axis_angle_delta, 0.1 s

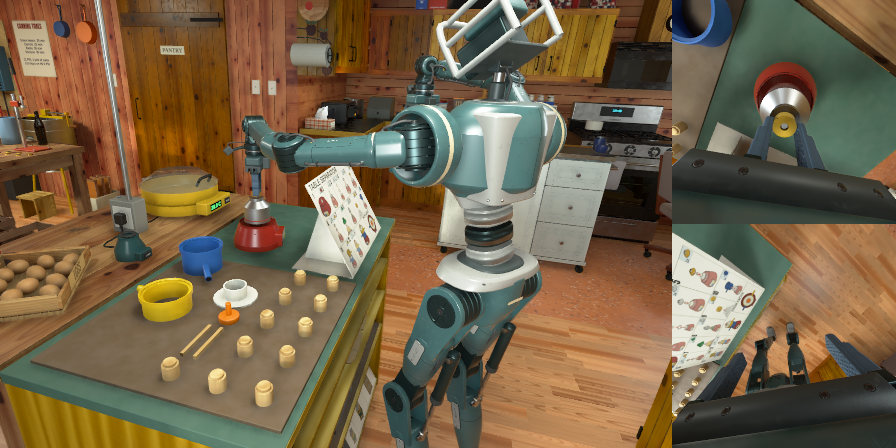R 395 -131 376, 0 0 -100, 0 -100 0, 110. L 595 379 186, -1 0 -100, 83 -55 -1, 30. Base. Camera -599 882 566, 77 -53 -36, -56 -83 3

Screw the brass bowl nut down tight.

right position: 0.0 0.0 0.0
left position: 0.1 0.1 0.0; rotation: -0.02 0.00 -1.00 28.5; gripper: 0.0
base: 0.0 0.0 0.0
